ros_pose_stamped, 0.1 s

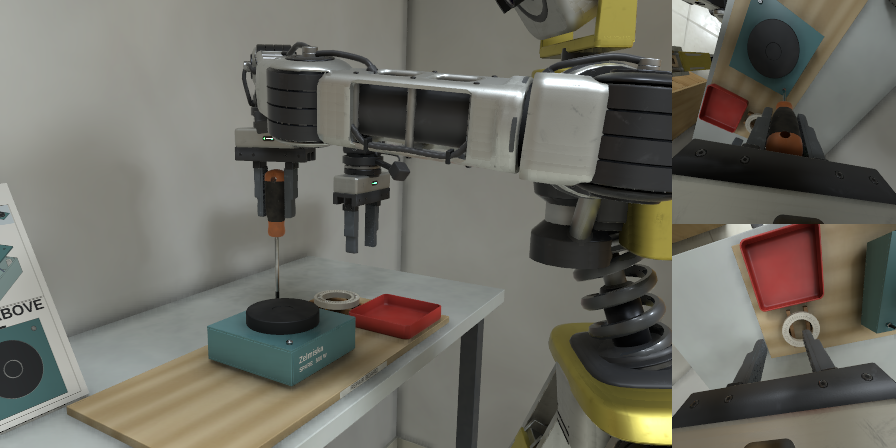R 308 -295 134, 0 0 -100, 46 89 0, 51. L 425 -152 215, 0 0 -100, 99 -17 0, 33. Base. Camera 220 721 368, 13 -97 -19, -99 -13 0
right_pose: {position: {x: 0.3079, y: -0.2946, z: 0.1341}, orientation: {x: 0.234, y: 0.972, z: 0.000, w: 0.002}}
right_gripper: {position: 0.0505}
left_pose: {position: {x: 0.4250, y: -0.1521, z: 0.2151}, orientation: {x: -0.765, y: -0.644, z: 0.001, w: 0.001}}
left_gripper: {position: 0.0329}
base: {forward: 0.0000, left: 0.0000, turn_left: 0.000}

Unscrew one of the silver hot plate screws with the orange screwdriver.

right_pose: {position: {x: 0.3079, y: -0.2950, z: 0.1340}, orientation: {x: 0.234, y: 0.972, z: 0.000, w: 0.001}}
left_pose: {position: {x: 0.4264, y: -0.1527, z: 0.2121}, orientation: {x: -0.578, y: -0.816, z: 0.001, w: 0.001}}
left_gripper: {position: 0.0230}
